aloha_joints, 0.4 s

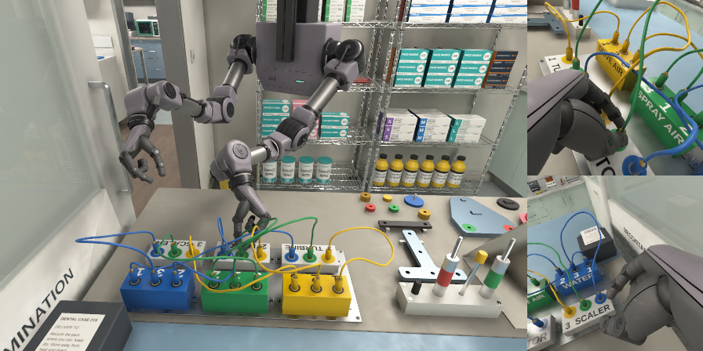R joints 55 -13 63 16 -74 36, 742 -26 173, 1 71 -71, 98 -14 -12, 11, tips 15 28 124, 22 65 125, 5 44 74, -11 40 66, -27 38 59. L joints 43 -15 50 -57 -73 136, 729 228 61, 72 4 -69, 19 -97 15, 0, tips 16 -38 124, 21 -56 125, 5 -44 63, -12 -42 56, -28 -40 51. Torso joints 543. Base. Camera 1166 542 537, -75 -45 -48, -51 86 1
[0.754, -0.270, 0.869, -0.991, -1.269, 2.373, 0.00, 0.016, -0.038, 0.124, 0.021, -0.056, 0.125, 0.005, -0.044, 0.063, -0.012, -0.042, 0.056, -0.028, -0.040, 0.051, 0.951, -0.234, 1.105, 0.284, -1.297, 0.628, 0.12, 0.015, 0.028, 0.124, 0.022, 0.065, 0.125, 0.005, 0.044, 0.074, -0.011, 0.040, 0.066, -0.027, 0.038, 0.059, 0.543, 0.000, 0.000, 0.000]

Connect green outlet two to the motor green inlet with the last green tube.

[0.778, -0.268, 0.869, -0.977, -1.294, 2.346, 0.00, 0.018, -0.057, 0.117, 0.020, -0.040, 0.117, 0.005, -0.045, 0.063, -0.012, -0.043, 0.056, -0.027, -0.040, 0.051, 0.953, -0.234, 1.104, 0.284, -1.296, 0.628, 0.11, 0.015, 0.028, 0.124, 0.022, 0.065, 0.125, 0.005, 0.044, 0.073, -0.012, 0.040, 0.066, -0.027, 0.038, 0.060, 0.543, 0.000, 0.000, 0.000]
